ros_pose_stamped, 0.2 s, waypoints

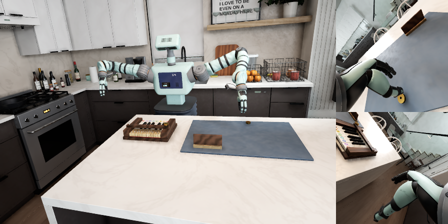R 408 -391 1122, 0 0 -100, 97 25 0, 81, tips 13 -10 103, 20 89 104, 5 90 105. L 398 520 1013, 1 -1 -100, -95 -30 0, 35, tips 13 -16 105, 20 -63 105, 5 -64 106. Base. Camera 1672 481 1450, -90 -30 -33, -29 95 -8
right_pose: {position: {x: 0.4075, y: -0.3908, z: 1.1217}, orientation: {x: 0.611, y: 0.791, z: 0.000, w: 0.000}}
right_gripper: {position: 0.0806}
right_thumb: {thumb_x: 0.0127, thumb_y: -0.0103, thumb_z: 0.1033}
right_index: {index_x: 0.0199, index_y: 0.0889, index_z: 0.1044}
right_middle: {middle_x: 0.0053, middle_y: 0.0898, middle_z: 0.1052}
left_pose: {position: {x: 0.3984, y: 0.5201, z: 1.0134}, orientation: {x: 0.807, y: -0.590, z: 0.006, w: 0.003}}
left_gripper: {position: 0.0349}
left_thumb: {thumb_x: 0.0131, thumb_y: -0.0156, thumb_z: 0.1049}
left_index: {index_x: 0.0202, index_y: -0.0625, index_z: 0.1055}
left_middle: {middle_x: 0.0052, middle_y: -0.0636, middle_z: 0.1055}
base: {forward: 0.0000, left: 0.0000, turn_left: 0.000}

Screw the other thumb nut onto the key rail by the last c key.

right_pose: {position: {x: 0.4077, y: -0.3905, z: 1.1218}, orientation: {x: 0.611, y: 0.791, z: 0.000, w: 0.000}}
right_thumb: {thumb_x: 0.0124, thumb_y: -0.0104, thumb_z: 0.1027}
right_index: {index_x: 0.0200, index_y: 0.0890, index_z: 0.1044}
right_middle: {middle_x: 0.0057, middle_y: 0.0900, middle_z: 0.1050}
left_pose: {position: {x: 0.3789, y: 0.5584, z: 0.9720}, orientation: {x: 0.858, y: -0.514, z: 0.000, w: 0.000}}
left_gripper: {position: 0.0344}
left_thumb: {thumb_x: 0.0132, thumb_y: -0.0154, thumb_z: 0.1049}
left_index: {index_x: 0.0201, index_y: -0.0609, index_z: 0.1054}
left_middle: {middle_x: 0.0047, middle_y: -0.0627, middle_z: 0.1054}
base: {forward: 0.0000, left: -0.0006, turn_left: 0.000}
